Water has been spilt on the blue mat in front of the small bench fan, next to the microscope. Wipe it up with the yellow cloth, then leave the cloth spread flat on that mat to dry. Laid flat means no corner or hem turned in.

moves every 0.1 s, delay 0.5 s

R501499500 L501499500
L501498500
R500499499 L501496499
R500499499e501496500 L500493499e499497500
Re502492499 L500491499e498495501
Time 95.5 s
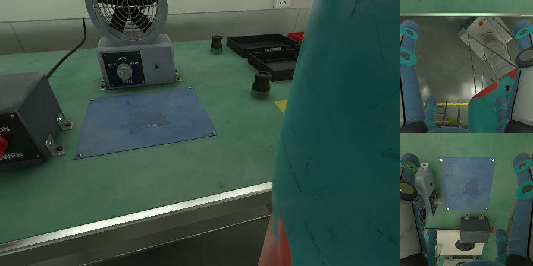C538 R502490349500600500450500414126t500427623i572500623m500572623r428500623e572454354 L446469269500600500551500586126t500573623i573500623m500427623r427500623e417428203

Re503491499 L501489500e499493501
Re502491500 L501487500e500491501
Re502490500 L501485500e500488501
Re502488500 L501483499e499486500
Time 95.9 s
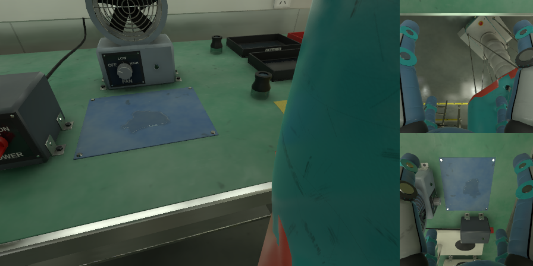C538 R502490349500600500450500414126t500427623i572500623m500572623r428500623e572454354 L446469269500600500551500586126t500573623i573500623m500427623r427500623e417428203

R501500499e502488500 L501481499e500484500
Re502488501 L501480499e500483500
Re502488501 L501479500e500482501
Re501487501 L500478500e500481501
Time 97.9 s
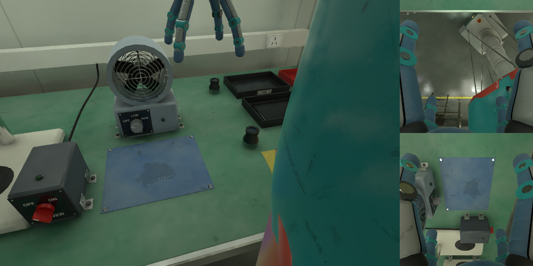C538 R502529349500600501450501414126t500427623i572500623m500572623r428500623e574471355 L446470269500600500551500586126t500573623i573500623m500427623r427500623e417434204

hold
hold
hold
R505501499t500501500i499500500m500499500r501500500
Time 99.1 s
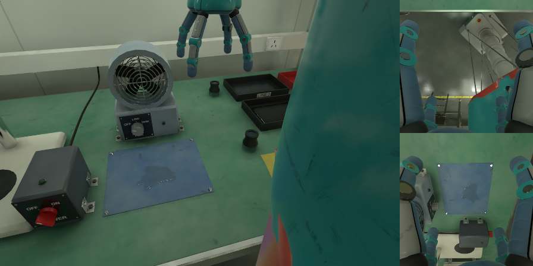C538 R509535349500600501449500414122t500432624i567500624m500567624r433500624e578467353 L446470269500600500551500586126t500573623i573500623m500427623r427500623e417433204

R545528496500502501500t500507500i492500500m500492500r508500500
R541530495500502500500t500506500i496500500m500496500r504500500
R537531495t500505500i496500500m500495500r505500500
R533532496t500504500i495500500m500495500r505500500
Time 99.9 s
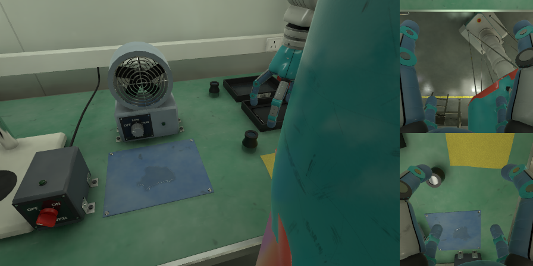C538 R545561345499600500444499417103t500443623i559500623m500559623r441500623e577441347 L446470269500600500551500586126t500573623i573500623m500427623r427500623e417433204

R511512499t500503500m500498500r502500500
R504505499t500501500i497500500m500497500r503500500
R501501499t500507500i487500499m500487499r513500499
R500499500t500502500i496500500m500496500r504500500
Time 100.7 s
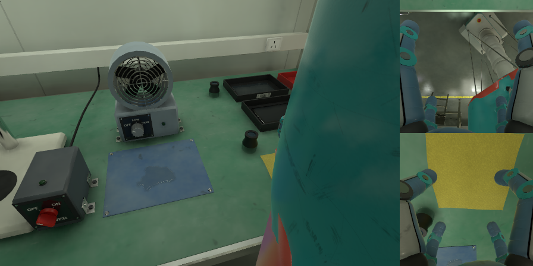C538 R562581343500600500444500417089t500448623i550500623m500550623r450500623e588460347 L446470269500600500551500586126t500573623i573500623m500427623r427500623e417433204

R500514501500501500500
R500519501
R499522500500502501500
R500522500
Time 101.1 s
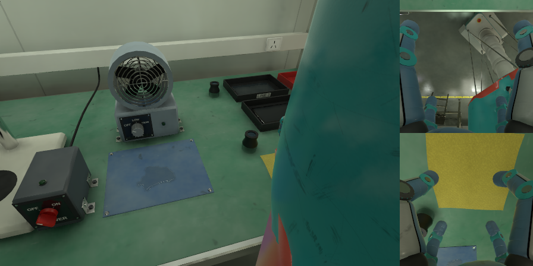C538 R562581343500600500444500417086t500450623i549500623m500549623r451500623e588460347 L446470269500600500551500586126t500573623i573500623m500427623r427500623e417433204

R500521501500501500500
R500519501
R500514500
R500509500
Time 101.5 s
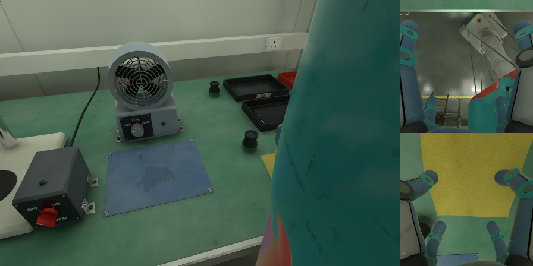C538 R562589344500600500443500418087t500449623i551500623m500550623r450500623e591468346 L446470269500600500551500586126t500573623i573500623m500427623r427500623e417433204

R500507500
R500505500
R500503500
hold
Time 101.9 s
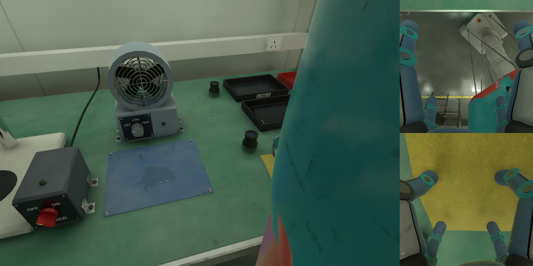C538 R562598344499600499442499419087t500449623i551500623m500550623r450500623e594478345 L446470269500600500551500586126t500573623i573500623m500427623r427500623e417433204

hold
R496504495
R491504489i499500501r499500501
R485504481499499501500
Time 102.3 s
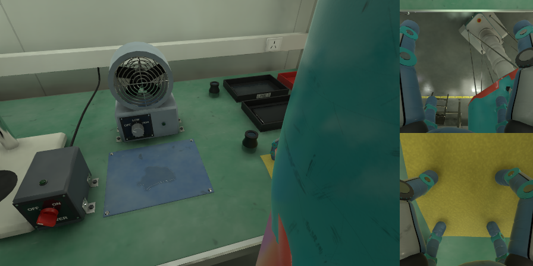C538 R562600344500600500442500419087t500449623i551500623m500550623r450500623e594482344 L446470269500600500551499586126t500573623i573500623m500427623r427500623e417433205

R481503476499498501500m500501500r499500501e501517496
R479503474499498501500t500500501e499520496
R478503474500498501500i498500501e499522495
R478503474500498501500
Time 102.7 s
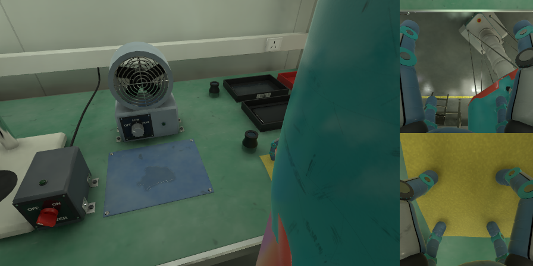C538 R560600344500600500442500419087t500449623i552500623m500550623r450500623e594483344 L446470269500600500551499586126t500573623i573500623m500427623r427500623e417433205

R478503474499498501500r499500500
R478503474499498501500
R478503475499497501500
R478503475
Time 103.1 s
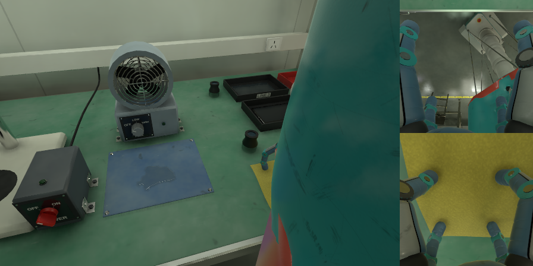C538 R552600334500600500444500417088t500449623i551500623m500551623r449500623e595487343 L446470269500600500551500586126t500573623i573500623m500427623r427500623e417433204

R477503475499498501500e491526494
R476503478499497501500e487526495
R474503483499496501500i499500500e485525496
R473502489499496501500t500500499i499500500r498500500e483522498
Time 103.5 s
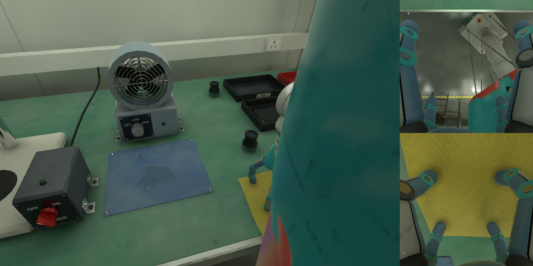C538 R543600324500600500447500415088t500449624i551500623m500551623r449500623e594497340 L446470269500600500551500586126t500573623i573500623m500427623r427500623e417433204

R475501494499496501500t500498499i502500500m500502500r496500500
R485498497i503500500r495500500
R495495499500499501500t500497500m500502500
R499495499t500499500r499500500
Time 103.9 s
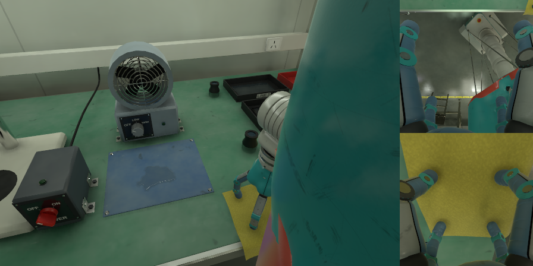C538 R533600315500600500450500413089t500449624i551500623m500551623r449500623e590507338 L446470269500600500551500586126t500573623i573500623m500427623r427500623e417433204

Rr501500500
hold
hold
hold
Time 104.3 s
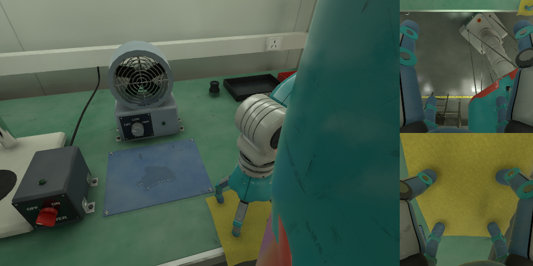C538 R525600312500600500454500411091t500447623i552500623m500552623r446500623e584513338 L446470269500600500551500586126t500573623i573500623m500427623r427500623e417433204

hold
R501498500
R501498500
hold
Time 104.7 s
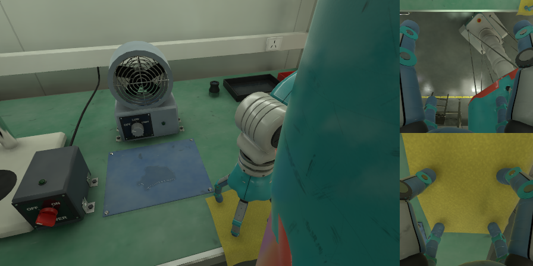C538 R524599312499600500454500411092t500447623i553500623m500553623r446500623e584513338 L446470269500600500551500586126t500573623i573500623m500427623r427500623e417433204

hold
R501494499t500502500i498500500m500498500r501500500
R500488500t500508500i489500500m500488500r511500500
R498485501t500503500i497500500m500497500r503500500
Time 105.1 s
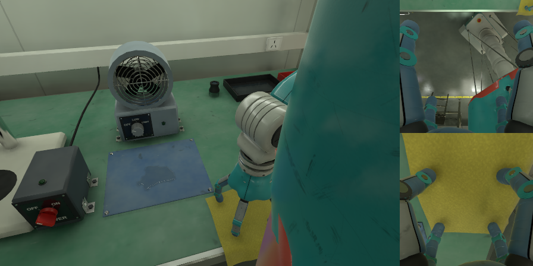C538 R525599312499600500454500411092t500447623i553500623m500553623r446500623e584513338 L446470269500600500551500586126t500573623i573500623m500427623r427500623e417433204

R494484503t500507500i495500500m500495500r507500500
R489487504t500507501i495500500m500495500r505500500
R485490506t500508501i495500500m500495500r509500500
R483491506t500504500i495500500m500495500r505500500
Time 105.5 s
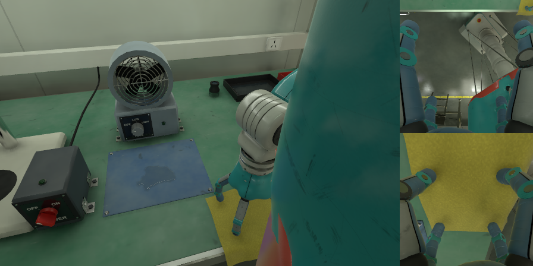C538 R525597312499600500454499411091t500448623i552500623m500552623r447500623e584512338 L446470269500600500551500586126t500573623i573500623m500427623r427500623e417433204

R483492507t500505500i495500500m500495500r505500500
R483492507t500505500i495500500m500495500r505500500
R484492506t500505500i495500500m500495500r505500500e486501506
R487493505t500505500i495500500m500495500r505500500
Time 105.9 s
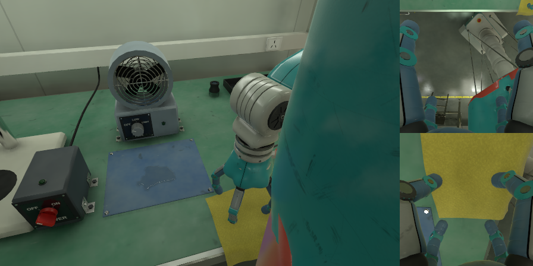C538 R521592314499600500454499411075t500456623i545500623m500545623r455500623e583510340 L446470269500600500551500586126t500573623i573500623m500427623r427500623e417433204

R490495504t500504500i495500500m500495500r505500500
R494496502t500502500m500497500r503500500
Rt500508498i489500497m500489497r512500497
Rt500501500i497500500m500498500r502500500
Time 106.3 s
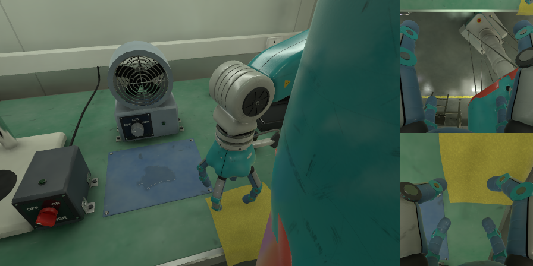C538 R514588317499600500454499411063t500462623i540500623m500539623r461500623e578512342 L446470269500600500551500586126t500573623i573500623m500427623r427500623e417433204

hold
R501500500t500499501i502500501m500502501r498500501
R501503500500499500500i499500500m500499500
R502506499500498500500t500504500i496500500m500496500r504500500
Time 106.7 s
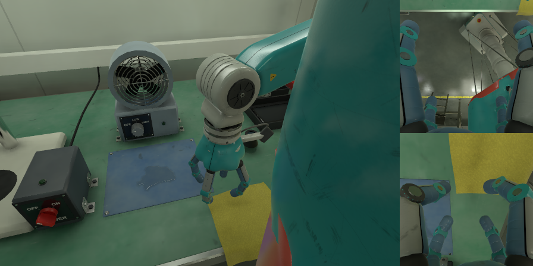C538 R510587318499600500454499411055t500467623i535500623m500535623r466500623e574512344 L446470269500600500551500586126t500573623i573500623m500427623r427500623e417433204

R502509499500498500500t500504499i494500499m500494499r506500499
R502511499500498500500t500512496i484500495m500484495r517500495
R502512499500498500500t500504500i495500500m500496500r505500500
R502512499500498500500t500504499i494500499m500494499r506500499
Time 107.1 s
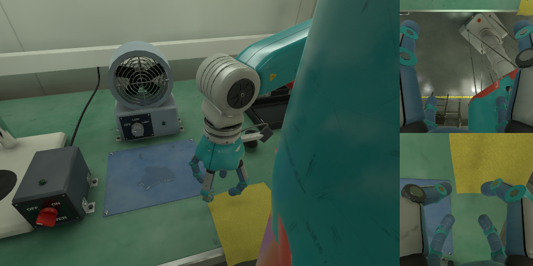C538 R510587318499600500454499411050t500468623i532500623m500532623r468500623e574512344 L446470269500600500551500586126t500573623i573500623m500427623r427500623e417433204

R502511499500498500500t500512495i484500493m500484493r516500493
R502510499500498500500t500500501i500500501m500500501r501500500
R501509499t500509497i487500495m500487495r513500495
R501509500t500495504i508500505m500508505r491500505
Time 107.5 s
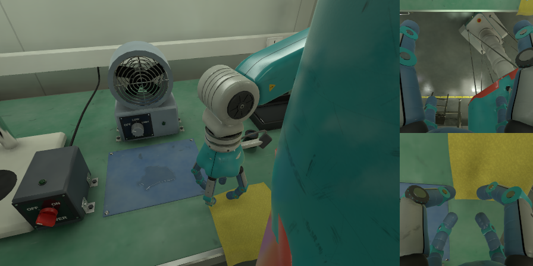C538 R511592318500600500457499410033t500476621i523500621m500523621r478500621e574514343 L446470269500600500551500586126t500573623i573500623m500427623r427500623e417433204

R500507500t500502500i496500500m500496500r503500500
R500505500t500494503i509500504m500509504r491500504
R500503499r494500502
hold
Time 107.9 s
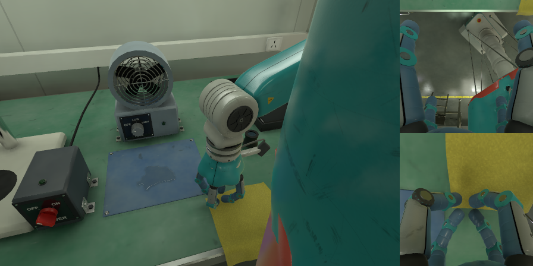C538 R511597318500600499460499409019t500482620i515500619m500515619r486500619e574516341 L446470269500600500551500586126t500573623i573500623m500427623r427500623e417433204

hold
R501500500i503500501
Rt500496502i503500501r498500501
Ri503500501r498500501
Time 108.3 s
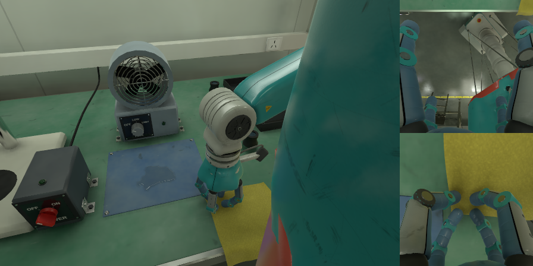C538 R511600318500600499459499409022t500481622i516500622m500517622r484500621e574518340 L446470269500600500551500586126t500573623i573500623m500427623r427500623e417433204

R501502500t500496502i504500501r498500501
R501504501t500496502r498500501
R501505501t500495502
hold
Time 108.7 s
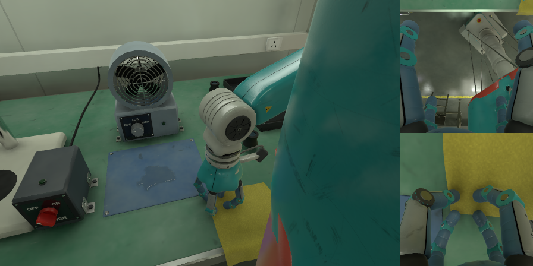C538 R511600318500600500460499409027t500480622i520500623m500521623r480500623e574518340 L446470269500600500551500586126t500573623i573500623m500427623r427500623e417433204

Rt500494502r497500501
hold
Ri504500502
R502503500t500493503m500501501
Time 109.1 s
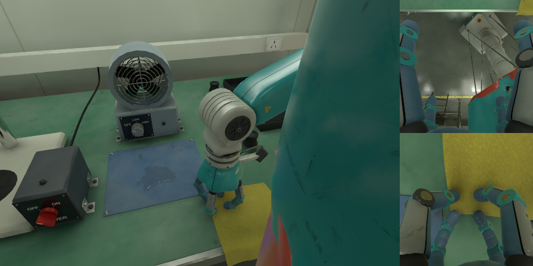C538 R511600318499600500459500409027t500480622i521500623m500521623r479500623e574518340 L446470269500600500551499586126t500573623i573500623m500427623r427500623e417433205

R502502501r496500501
hold
Rt500493503
hold
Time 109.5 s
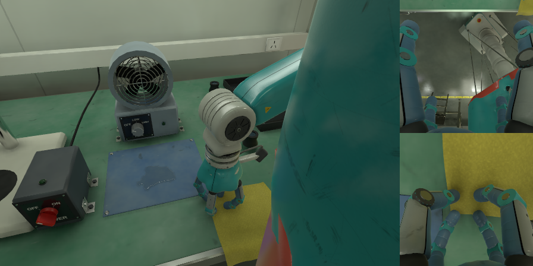C538 R511600318500600500459500409028t500480622i521500622m500521623r479500623e574518340 L446470269500600500551499586126t500573623i573500623m500427623r427500623e417433205

Rt500492502r498500501
Rm500501500
Rt500501501i498500501m500496500r503500500
Rt500503501i496500500m500495500r505500500
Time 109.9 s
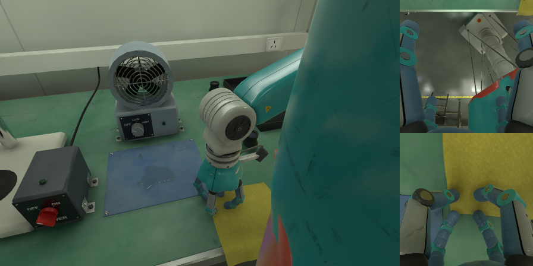C538 R511600318500600500460500409028t500480623i521500623m500521623r478500623e574518340 L446470269500600500551500586126t500573623i573500623m500427623r427500623e417433204

Rt500504500i495500500m500495500r505500500
Rt500505500i495500500m500494500r505500500 L500499500
Rt500504500i495500500m500495500r505500500
Rt500504500i496500500m500495500r505500500
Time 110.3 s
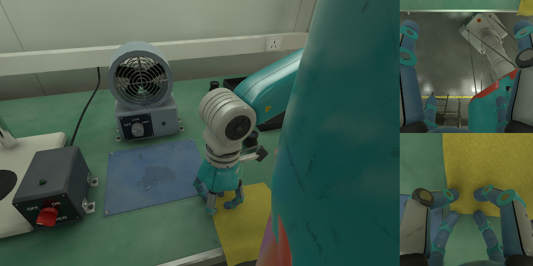C538 R511600318499600500460500409029t500479623i521500623m500521623r477500623e574518340 L446470269500600500551499586126t500573623i573500623m500427623r427500623e417433204

Rt500504500i496500500m500495500r505500500
Ri496500500m500495500r504500500
Rt500503501i496500501r504500501
Rt500503501i496500501m500496501r504500501
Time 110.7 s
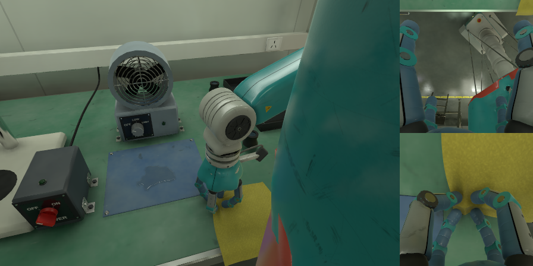C538 R511600318499600500460500409017t500485623i516500623m500515623r483500623e574518340 L446470269500600500551500586126t500573623i573500623m500427623r427500623e417433204

Rt500503500i496500500m500496500r504500500
Rt500505500i499500500m500494500r506500500
Ri500500499m500497499r505500499
Rt500503499i497500499r503500499
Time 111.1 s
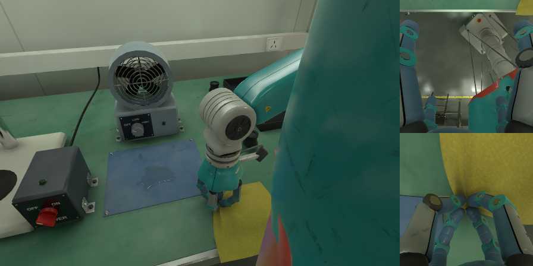C538 R511600318499600500460499409006t500490622i511500623m500509623r489500623e574518340 L446470269500600500551500586126t500573623i573500623m500427623r427500623e417433204

Rt500514491i479500488m500480487r520500487
Rt500524482i465500473m500466471r534500472
Rt500531474i458500459m500459457r541500458
Ri460500460
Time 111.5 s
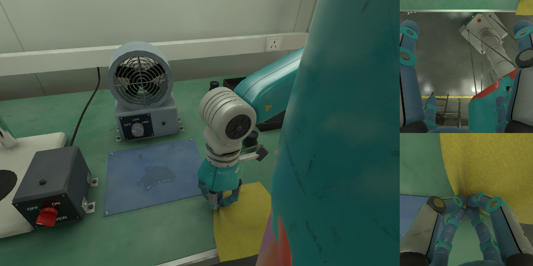C538 R511600318499600500460499409003t500491624i510500624m500508624r490500624e574518340 L446470269500600500551499586126t500573623i573500623m500427623r427500623e417433204

Rr540500460
hold
hold
hold
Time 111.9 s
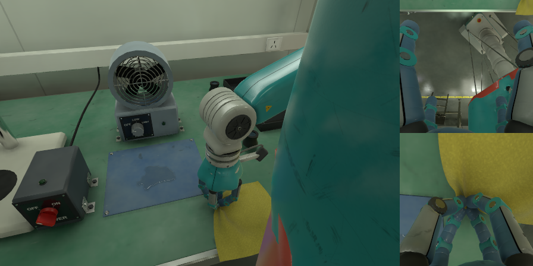C538 R511600318499600500460499409001t500493623i508500623m500507624r492500623e574518340 L446470269500600500551500586126t500573623i573500623m500427623r427500623e417433204

hold
hold
R501499500
R500494501
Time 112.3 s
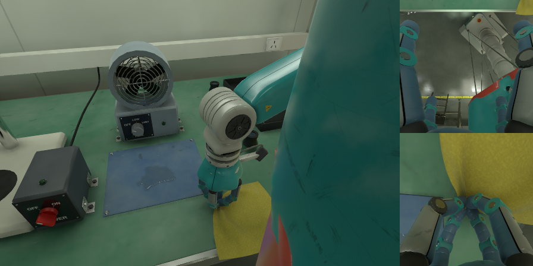C538 R511600318499600500460499409000t500493623i507500623m500506623r493500623e574518340 L446470269500600500551499586126t500573623i573500623m500427623r427500623e417433204

R496489502e496494506
R492486504
R486489507
R481494510
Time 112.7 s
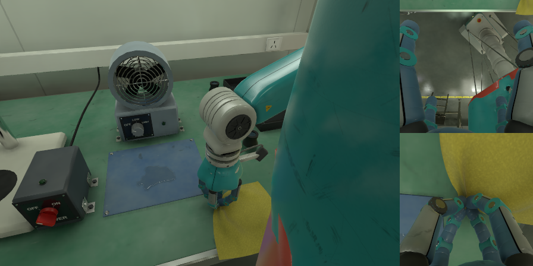C538 R511600318499600500460499409000t500493623i507500623m500506623r493500623e574518340 L446470269500600500551499586126t500573623i573500623m500427623r427500623e417433204

R477497512
R476497512
R475498512
R474499513
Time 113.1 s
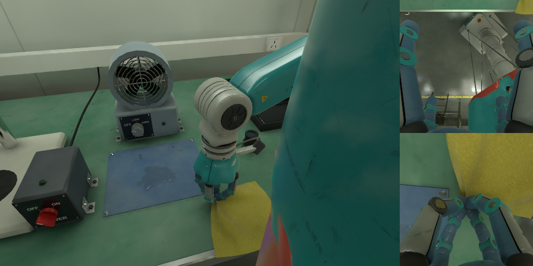C538 R508596319500600499459499409000t500493623i507500623m500506623r493500623e572516342 L446470269500600500551500586126t500573623i573500623m500427623r427500623e417433204

R474499513
R473498513501499500500
R473498513
R473499513
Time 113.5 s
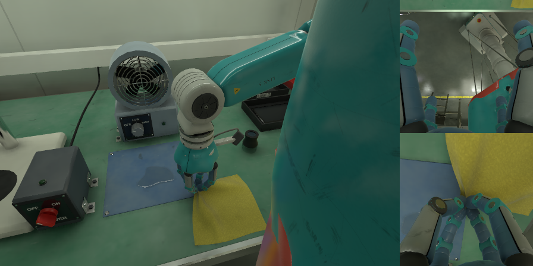C538 R498595325500600499459499409000t500493623i507500623m500506623r493500623e565518343 L446470269500600500551500586126t500573623i573500623m500427623r427500623e417433204

R474499514
R474499514
R473500513
R473501513
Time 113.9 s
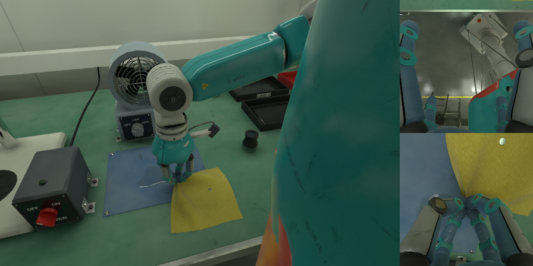C538 R487595330500600500460500408000t500493623i507500623m500506623r493500623e556520344 L446470269500600500551500586126t500573623i573500623m500427623r427500623e417433204

R474502513
R474503513
R476503512
R479504511
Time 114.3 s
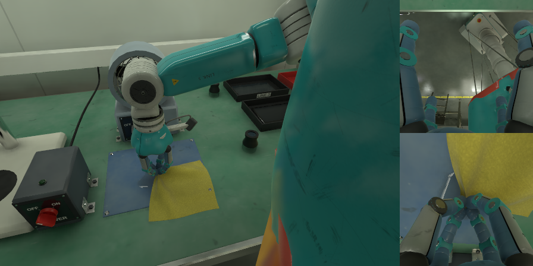C538 R475595336500600500460500408000t500493623i507500623m500506623r493500623e545521344 L446470269500600500551500586126t500573623i573500623m500427623r427500623e417433204

R485504508
R491503504
R496501502
R499500500
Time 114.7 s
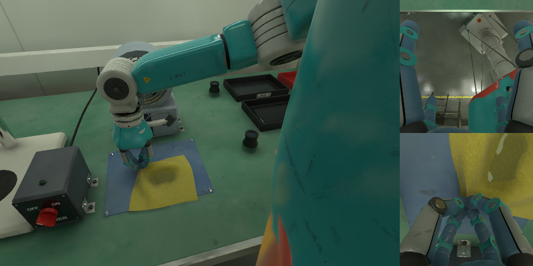C538 R464597342500600499460499408000t500493623i507500623m500506623r493500623e534522342 L446470269500600500551500586126t500573623i573500623m500427623r427500623e417433204

hold
hold
hold
Rt500529475i462500461m500461459r538500461
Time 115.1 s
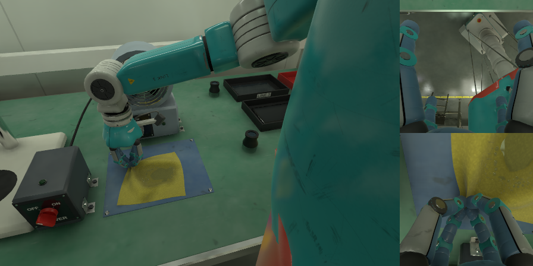C538 R458599345500600499460499408000t500493623i507500623m500506623r493500623e526522340 L446470269500600500551500586126t500573623i573500623m500427623r427500623e417433204

Rt500520483i471500474m500470473r529500474
Rt500502495i493500493m500494492r507500493
Rt500487500i512500500m500513499r488500500
Rt500485501i515500501m500517500r485500501
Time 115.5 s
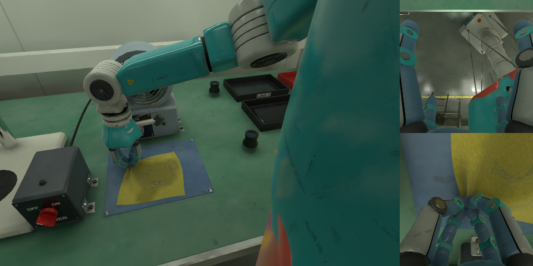C538 R457599345500600499460499408000t500493623i507500623m500506623r493500623e526522340 L446470269500600500551500586126t500573623i573500623m500427623r427500623e417433204

Rt500484502i516500501m500519502r484500501
Rt500493501i510500501m500511502r491500501
Rt500499500i503500500m500503500r497500500
R500498500t500499500i503500500m500502500r497500500
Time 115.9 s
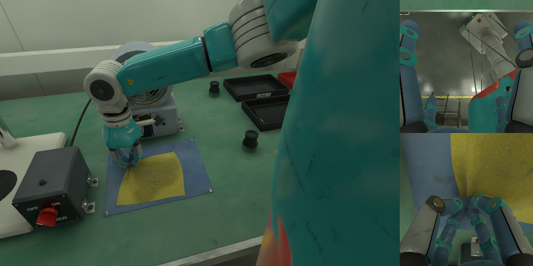C538 R458599345500600500460500408002t500492622i508500622m500507622r492500622e526522340 L446470269500600500551500586126t500573623i573500623m500427623r427500623e417433204

R500494500
R501489500t500495500i504500500m500504500r495500500
R504485499t500494500i506500500m500506500r494500500
R508484498t500496500i504500500m500504500r496500500
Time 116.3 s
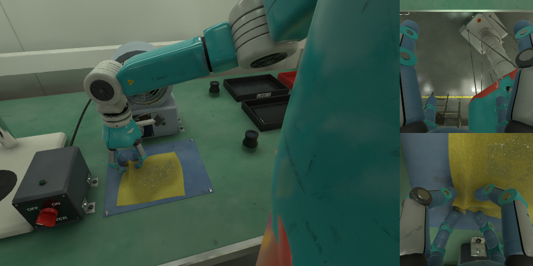C538 R458599345500600500460499408034t500476623i523500623m500523623r477500623e526522340 L446470269500600500551500586126t500573623i573500623m500427623r427500623e417433204

R514485498t500494500i507500500m500507500r493500500
R519486498t500496500i504500500m500505500r496500500
R522487497t500493500i508500500m500508500r492500500
R522487497t500496500i504500500m500504500r496500500
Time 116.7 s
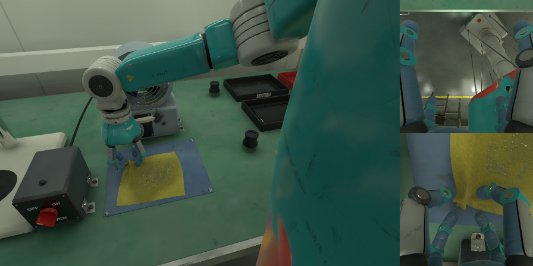C538 R458596345500600500460500408038t500474623i525500623m500525623r474500623e526521340 L446470269500600500551500586126t500573623i573500623m500427623r427500623e417433204

R522487497t500493500i508500500m500508500r492500500
R522487497t500496500i504500500m500504500r496500500
R522487497t500492500i508500500m500508500r492500500
R522487497t500496500i504500500m500504500r496500500
